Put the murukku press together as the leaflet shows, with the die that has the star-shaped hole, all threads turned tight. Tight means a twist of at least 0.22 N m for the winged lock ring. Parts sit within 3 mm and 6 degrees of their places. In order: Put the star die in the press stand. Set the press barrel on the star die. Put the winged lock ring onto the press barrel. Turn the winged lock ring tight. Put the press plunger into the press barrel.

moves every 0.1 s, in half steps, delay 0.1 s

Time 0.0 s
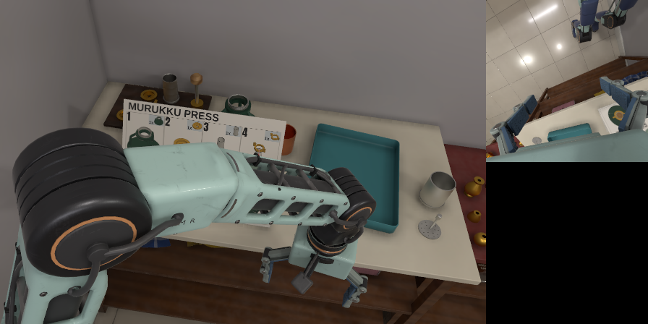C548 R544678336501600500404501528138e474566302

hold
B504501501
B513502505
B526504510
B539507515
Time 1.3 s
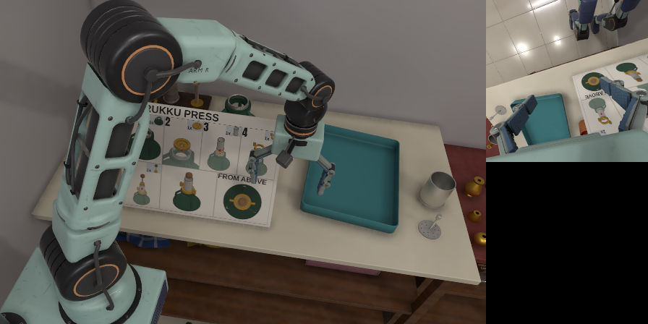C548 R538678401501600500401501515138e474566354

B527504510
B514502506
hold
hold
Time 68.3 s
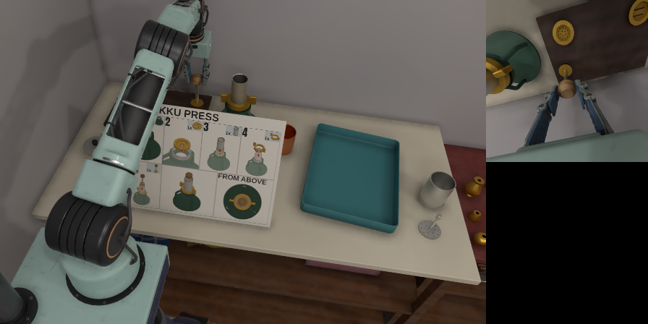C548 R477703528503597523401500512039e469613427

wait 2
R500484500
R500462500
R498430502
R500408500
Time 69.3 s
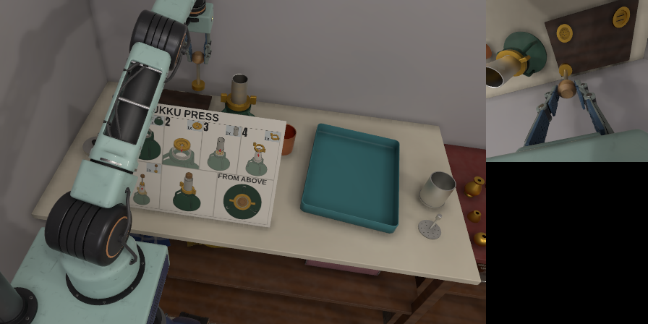C548 R479680526503597522401501512039e469606423

R555414465500500502500e521468472
R561416464
R566422461
R570426459
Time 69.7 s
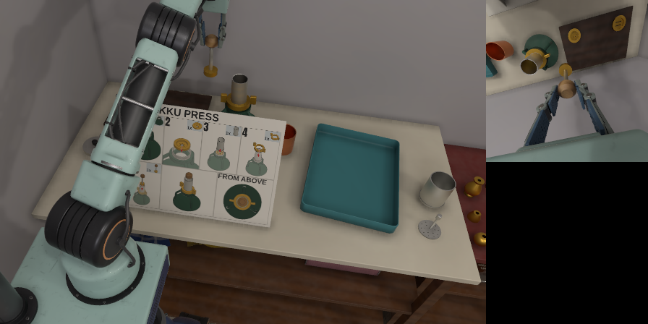C548 R491660519502597523401500512039e474599417

R572436458
R570454459
R555482465
R538506475500502500500
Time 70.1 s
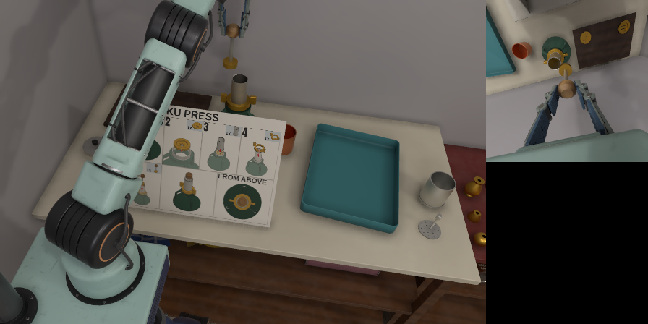C548 R506647510502597523401500512039e479595412

R518518488
R508518497
R502514500
R502508498
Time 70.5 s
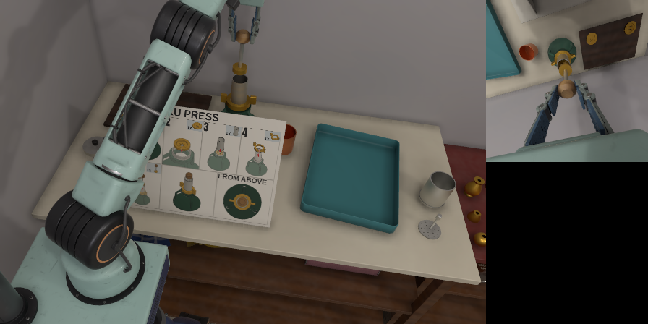C548 R512650507502597523401499513039e482593408

hold
hold
hold
hold
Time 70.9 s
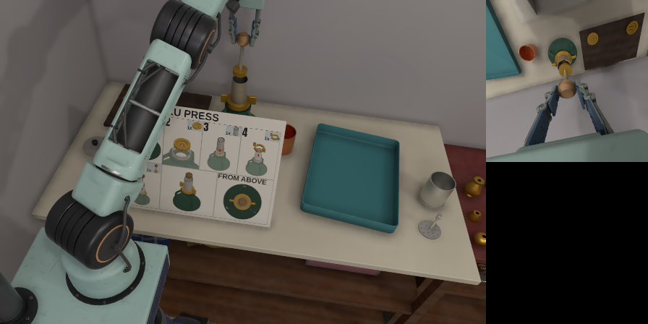C548 R512651506503597523401500513039e482593408

hold
R501508496
R502518491
R503520493
R502512498
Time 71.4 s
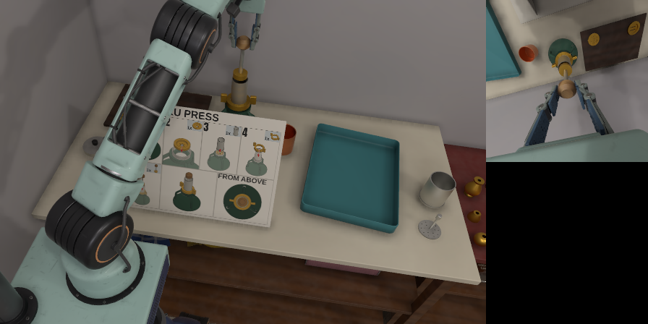C548 R512654506503597523401500513039e483592407

R500508500
R500506498
R500502498
hold
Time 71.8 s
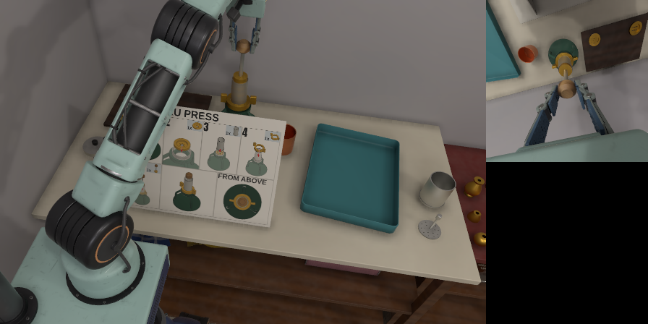C548 R512656505503597523401500513039e483592407

hold
hold
R500516500
R500534500
R500554498
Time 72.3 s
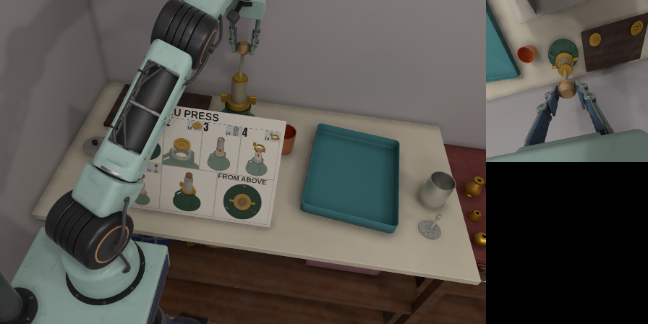C548 R512659505503597523401500513039e483592406

R500560498
R500562498
R502554500
R502538498
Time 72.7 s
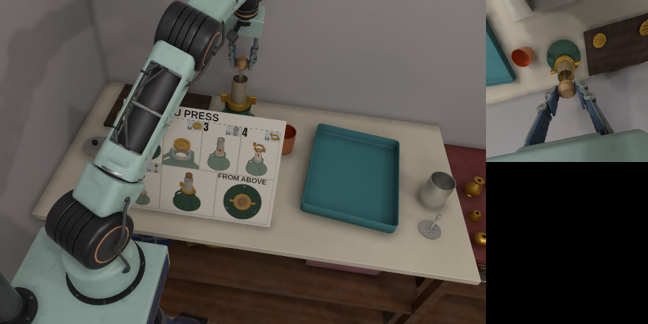C548 R512672506503597523401500513039e484593406

R500522498
R500512498
R500508500500500498523
R500504500
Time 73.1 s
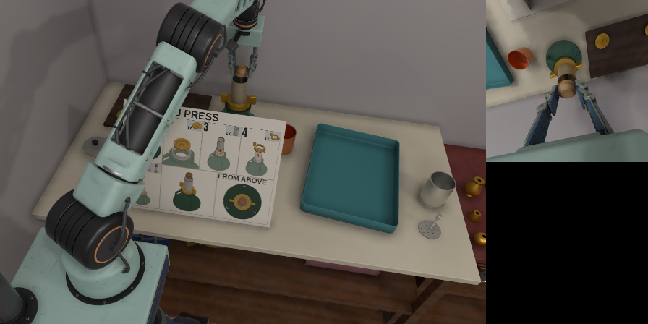C548 R512677505502597523401500513039e485594407

R500500500500500500500
hold
hold
hold
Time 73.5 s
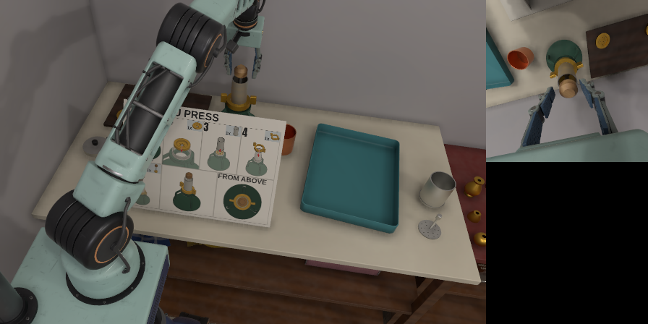C548 R513678505503597523401500513062e485594407

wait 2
R500484500
R500466498
R497444494
R494430487500500500540
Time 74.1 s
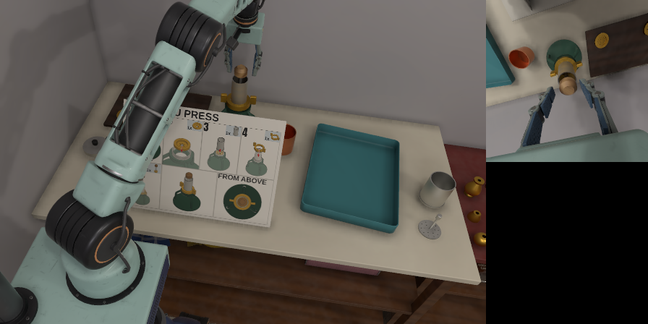C548 R513674505503597523401500513062e485593407

R486424468500500500540e491460463
R478430445500500500540
R472442426500500500539
R467452419
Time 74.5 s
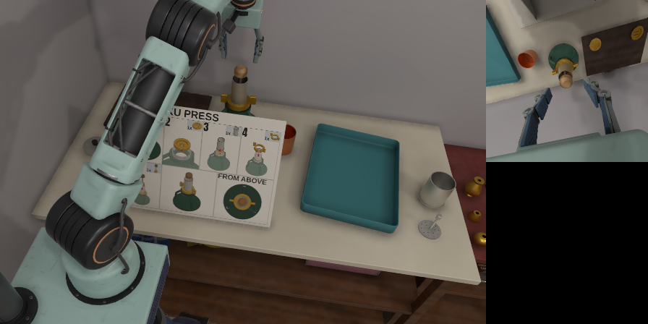C548 R510659499503597523401500513083e482584399

R464462415
R466472417
R470482426
R477492441
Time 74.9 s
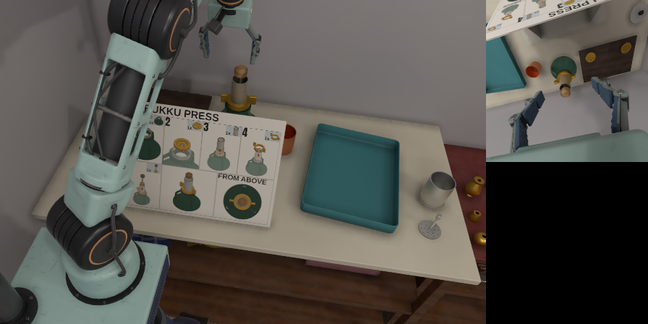C548 R502650481504597524401501513110e473571381

R485500464
R492502479
R496504489
R497506494
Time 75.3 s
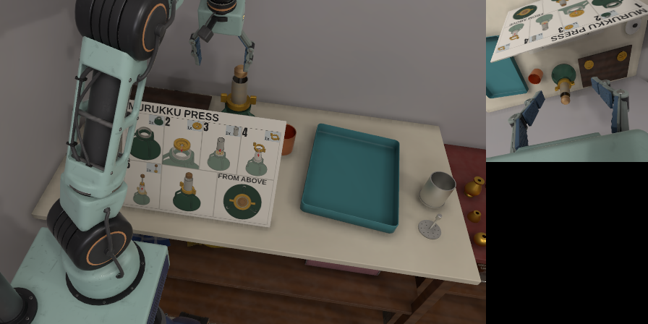C548 R498649472503597524401500513110e468566373

hold
hold
hold
hold
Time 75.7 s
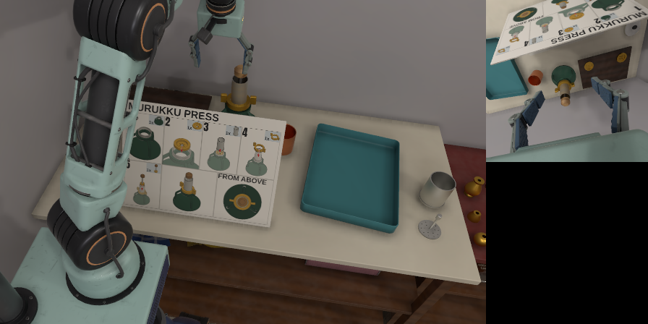C548 R498650471503597523401500513110e468566373

hold
hold
hold
hold
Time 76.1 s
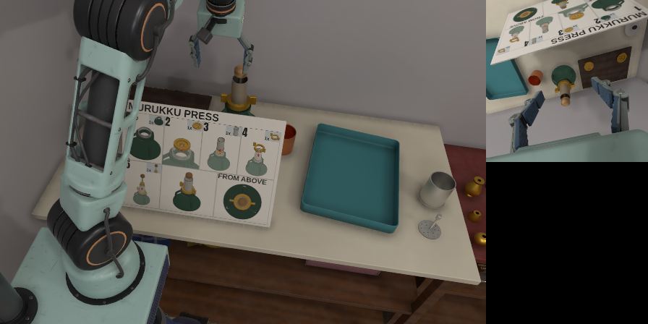C548 R498650471503597523401500513110e468566373

hold
hold
hold
hold
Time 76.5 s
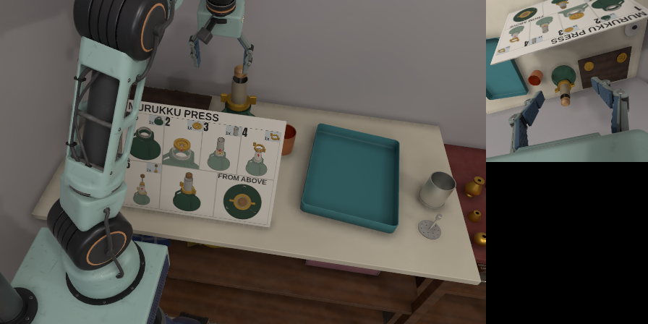C548 R498650471503597523401500513110e468566373

done
